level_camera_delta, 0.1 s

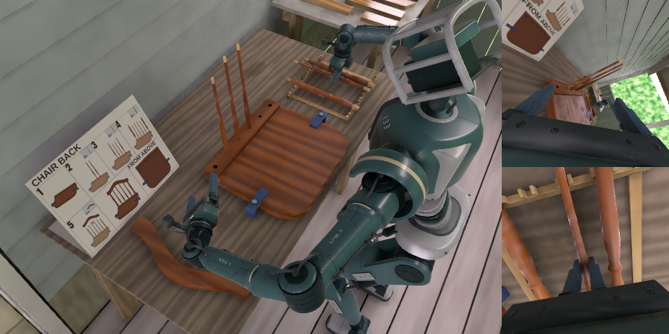R 362 1171 1417, -1 100 1, 53 0 85, 14. L -126 1004 731, -2 8 100, 57 -82 8, 110. Base. Camera 1951, 1 78 63, 100 -1 0

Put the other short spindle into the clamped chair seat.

R495460496502500503486 L500500500 B500500500
